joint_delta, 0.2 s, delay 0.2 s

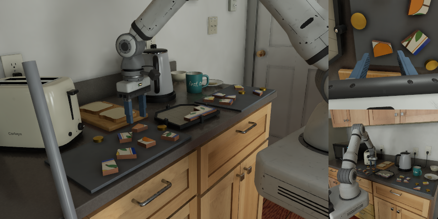R joints -31 34 98 -1 47 13, 540 281 56, 1 0 -100, -30 95 -1, 55. Torso joints 538. Base. Camera -167 722 351, 75 -59 -32, -63 -78 -4

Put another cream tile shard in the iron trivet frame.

R500516507500477501500 B500500500
